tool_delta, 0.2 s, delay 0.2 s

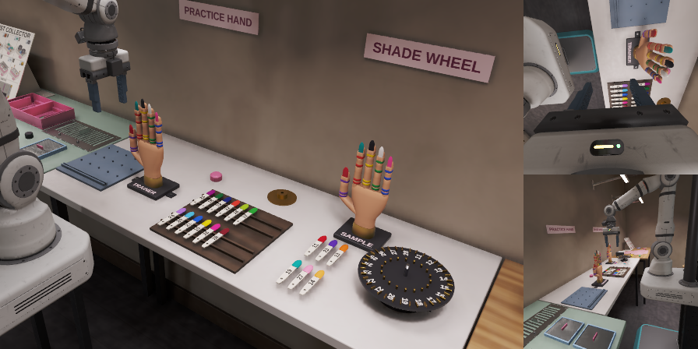R -356 452 1153, 1 100 0, 58 -1 82, 69. Base. Camera 1558, 2 49 87, 100 -4 0

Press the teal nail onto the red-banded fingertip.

done
